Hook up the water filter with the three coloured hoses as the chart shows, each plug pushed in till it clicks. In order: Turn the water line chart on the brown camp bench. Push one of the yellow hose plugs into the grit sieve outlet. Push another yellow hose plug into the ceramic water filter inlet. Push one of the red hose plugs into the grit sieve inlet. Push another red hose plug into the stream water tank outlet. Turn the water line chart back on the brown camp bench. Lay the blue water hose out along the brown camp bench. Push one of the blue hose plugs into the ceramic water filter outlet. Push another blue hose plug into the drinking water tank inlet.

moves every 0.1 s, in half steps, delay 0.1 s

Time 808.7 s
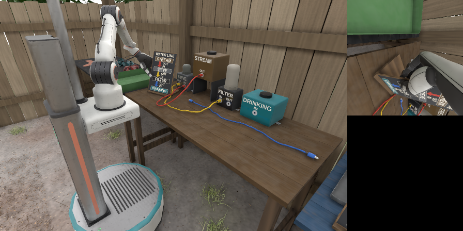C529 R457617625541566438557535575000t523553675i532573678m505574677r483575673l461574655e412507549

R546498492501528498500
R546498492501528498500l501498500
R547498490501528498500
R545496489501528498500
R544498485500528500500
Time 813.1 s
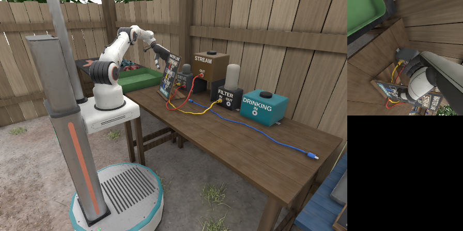C529 R476602637508566426585534539057t521527677i530605678m505606678r482607673l461609655e426537567

hold
hold
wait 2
R500496496
R498496493
hold
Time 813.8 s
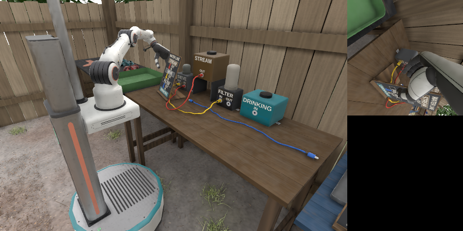C529 R476602637508566425585534539057t521527677i530605678m505606678r482607673l461609655e426537567

hold
R499498497
hold
Ri499502500
Rt500491501i498512502m501487493r500493498l500499500
Rt500477502i495527502m502465471r501469482l503481496
Rt501468500i494533499m502463449r503452454l508455476
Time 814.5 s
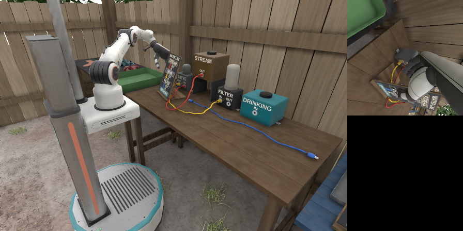C529 R476602637508566425585534539063t521521678i529615680m506595672r482601671l462607655e426537567

Rt501469497i494527496m502476445r503463433l508450446
Rm501492463r502486446l504471444
Rt500491498m501499485l501494461
Rm500499494l500503487
Rr500500498l501501495
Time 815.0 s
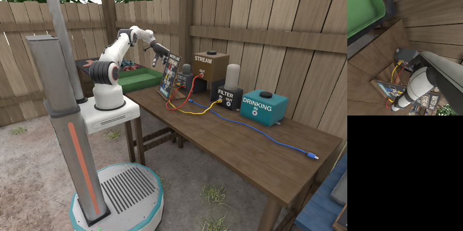C529 R476602637508566425585534539100t522484675i522648676m508563608r486557596l469554589e426537567

R496494499502500501500t500505501i500496501l501501497
R485486505501498503500t500510502i500490502r500500499
R472476506503496503500t500513501i500490501
R458468503502494505500t500512500i500488500
R449458493503490510500t499510500i499489500
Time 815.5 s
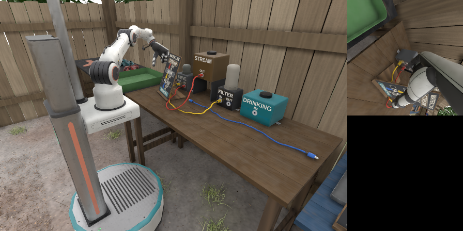C529 R472599638508567426584535541080t522497677i522636678m508562606r486557594l470556585e423534566

R446456484503488514500t499511500i499488500
R451454471504488517500t500511500i500488500
R453458460504488519500t500510500i500489500
R459460452503490520500t500509500i500488495
R467464442503490520500t500509498i500488488
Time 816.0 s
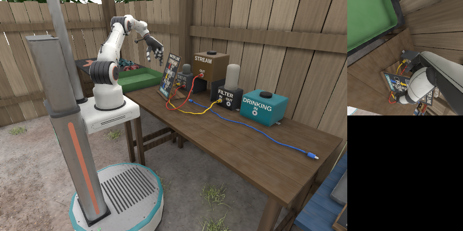C529 R458588632507570429573545551054t521514677i521616678m508561606r486557594l470556585e419513554

R478470436504492523500t500509493i502488480
R483474432503494525500t500509486i502490485
R491478430503494525500t501507484i502490492
R496482428505494526500t500503491i500497498
R499484425506494524500t502506492i501496500
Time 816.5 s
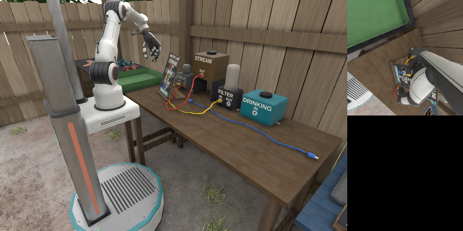C529 R453582615497572431557558558029t522529661i524596657m508561606r486557594l470556585e420496534

R503486426506496524500t502511495
R507490426508496524500t500505500i501495498m500500498r500500499l500500499
R510492424508498523500t500497499i500498500m500501500r500501500
R512492425508498523500t500499498r500501500
R512494423511498521500r500500501
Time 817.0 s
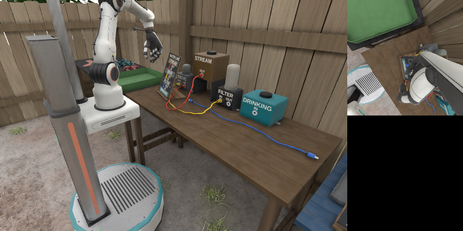C529 R453579595483575436541565564022t523534656i525593656m508562605r486557594l470556584e421487515

R515498422514498520500t501505499
R517498423514500520500t501508498i501494497m500500499r500500499l501500499
R519500424514502520500t501502500i500500499m501500500r500500499l501500500
R519502424514502518500t500501501
R519502424515502517500t500499501m500500501r500500501
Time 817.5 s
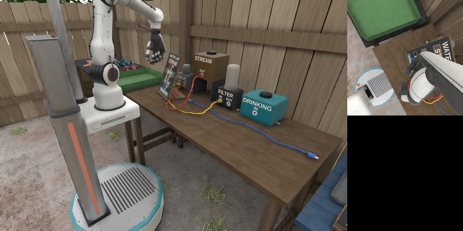C529 R457580575468578446528562573015t524540654i525592656m509562605r486557593l470556584e418482498

R521504424516502515500
R521506424517504513500
R520506426515504512500
R522506427512504513500
R522508427512504513500
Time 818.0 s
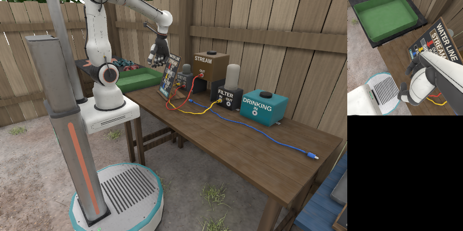C529 R462581556456580459522553582016t524540654i525593656m509562606r486557594l470556584e412481488

R519508428512504513500
R515506433510502512500
R513504445507502509500
R509502459503502508500
R506500472
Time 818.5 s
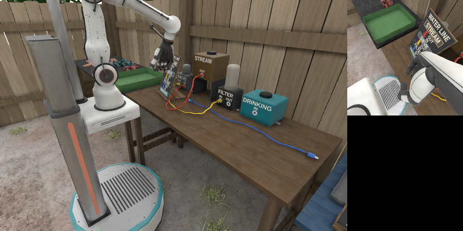C529 R466583539446579470520546587016t524540654i525593656m509562606r486557594l470556584e411481487

R502500488499498504500
hold
hold
hold
hold
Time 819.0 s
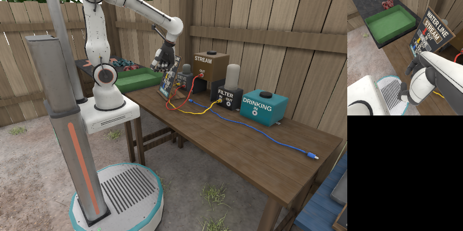C529 R466583537444577470518547587016t524540654i525593656m509562606r486557594l470556584e412481487

R500500500
hold
R500500500
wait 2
B500498500
B499490500
B499479500
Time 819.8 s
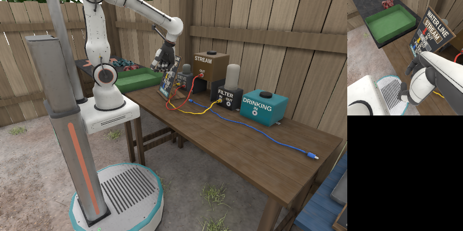C529 R467583537444577470518547586016t524540654i525593656m509562606r486557594l470556584e413481486

B499467500
B499457500
B499448500
B499442500
B498437500
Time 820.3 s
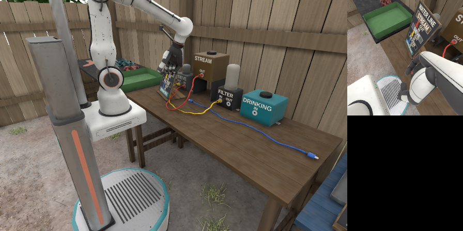C529 R482583517444577470518547586016t524540654i525593656m509562606r486557594l470556584e428481467

B498435500
B498435501
B498437501
B498442500
B498448500
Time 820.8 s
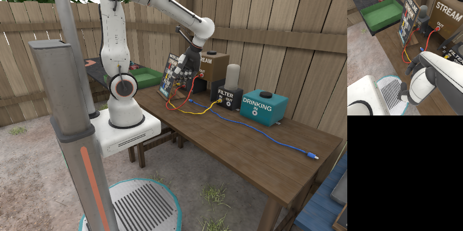C529 R503583489444577470518547587016t524540654i525593656m509562606r486557594l470556584e449481439

B499457500
B499466500
B499477500
B500489500
hold
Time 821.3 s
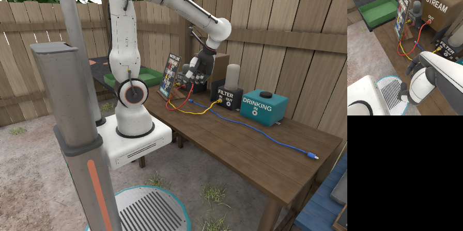C529 R513583476444577470518546587016t524540654i525593656m509562606r486557594l470556584e459481426

hold
hold
hold
R518510498503504497500
R539524500507510494500
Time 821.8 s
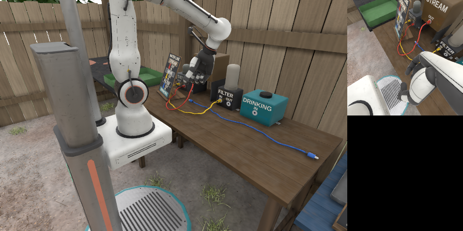C529 R514584477445578471519546587016t524540654i525593656m509562606r486557594l470556584e459481427

R558536501511516494500
R568542501513518490500
R579550501515520489500
R583554502515520489500
R585556501516520487500
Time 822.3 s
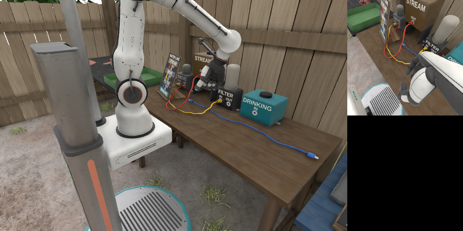C529 R533597479447584489536534587016t524540654i525593656m509562606r486557594l470556584e472483430

R585556501516520487500
R585556501514520486500
R585556501514522486500
R587554503514522486500
R587554503514522486500
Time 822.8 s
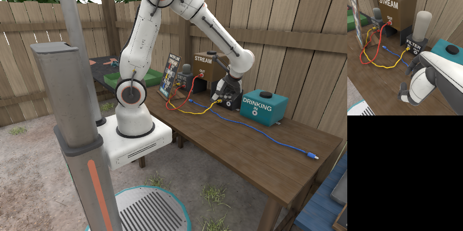C529 R557612481455589510554519582016t524540654i525593656m509562606r486557594l470556584e490488431

R587550503512524485500
R589552502511526487500
R586552505511526487500
R582554504509524487500
R571554506509522488500
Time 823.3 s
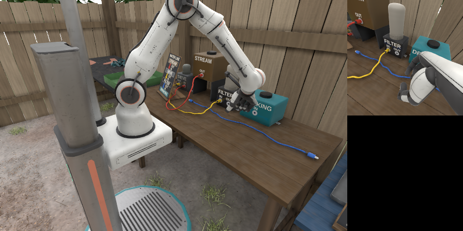C529 R581627483467590527572506570016t524540654i525593656m509562606r486557594l470556584e507498431

R559554508505520491500
R536542507503516493500
R512528507
R500516504501504496500
R500510504
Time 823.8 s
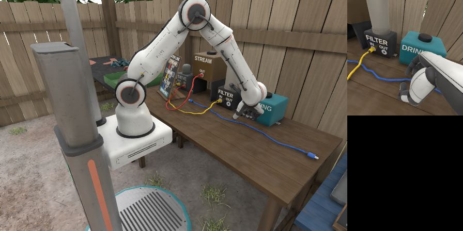C529 R590638485473590533579501562016t524540654i525593656m509562606r486557594l470556584e515504432

R501504503
R499502502501502498500
hold
hold
hold
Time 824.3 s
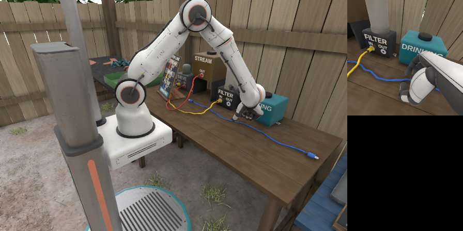C529 R590639486474590534579500561016t524540654i525593656m509562606r486557594l470556584e516505432

hold
hold
R496496500
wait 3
R499514513500494500500
R501530524500490500500t500501500
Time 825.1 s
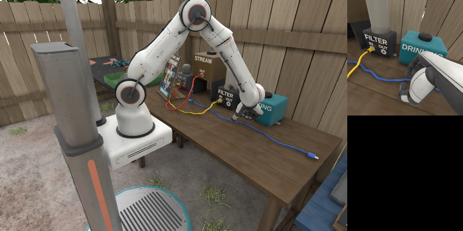C529 R590640487474591533578500562016t524540654i525593656m509562606r486557594l470556584e516505433

R503538527500490500500i500499500
R501534520501494498500
R500528511t500502500m500500499r500500499
R500522504501498498500i500498500m499500500
R500516500t500501500i500499500m500500499
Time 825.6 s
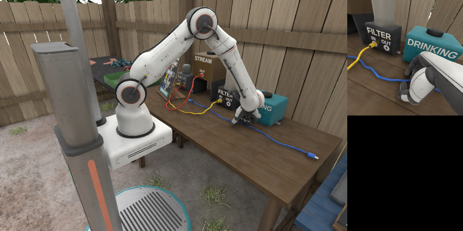C529 R591649491472591532575500567014t525542654i525592656m509562605r486557594l470556584e523512435

R498514499t500502499i500497499m500500497r500500497l500500498
R498508499t499503501i500496501m500500501r500500501l500500501
R496510499t499503501i500496501r500500501l500500501
R496508499t499503501i500496501
Ri501496501
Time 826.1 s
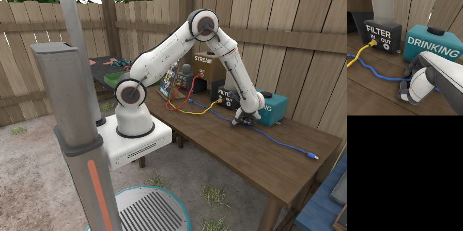C529 R591650491472591532574500567009t526544654i525588656m509561605r486557594l470556585e523513435

Rt498503500i500496500
R496510500i500496500
R496508500t498503501i500496501
R496506500t498503501i500496501
R496498500t498504501i500496501
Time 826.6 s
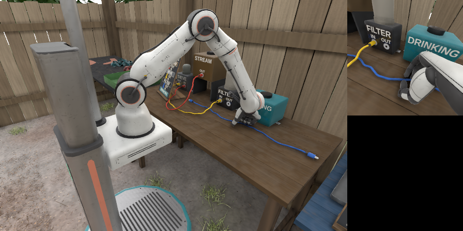C529 R591650491472591532575500567003t526547654i526582657m509561605r486557594l470556585e523513435

R496490500t499504500i501495500
R497478501t500504500i501495500
R498466499t500504500i500494500
R499464497t500504500i500496500
R498470499t500504500
